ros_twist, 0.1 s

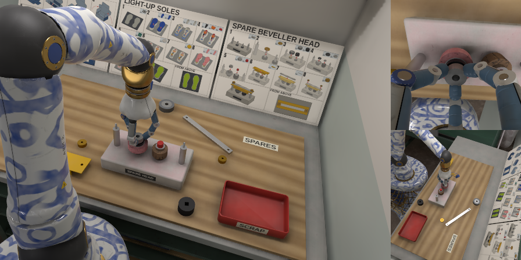R 426 -3 115, -1 0 -100, -44 -90 1, 23, tips 0 -20 145, 16 10 146, -17 9 145. Base. Camera -146 -237 721, 73 10 -67, 25 -96 13

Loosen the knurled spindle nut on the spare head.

twist: {linear: {x: 0.001, y: -0.001, z: 0.004}, angular: {x: -0.01, y: -0.01, z: 2.12}}
gripper: {position: 0.007}
thumb: {thumb_x: 0.000, thumb_y: 0.020, thumb_z: -0.010}
index: {index_x: -0.029, index_y: -0.011, index_z: -0.020}
middle: {middle_x: 0.020, middle_y: -0.009, middle_z: -0.019}
cmd_vel: {linear: {x: 0.000, y: 0.000}, angular: {z: 0.00}}
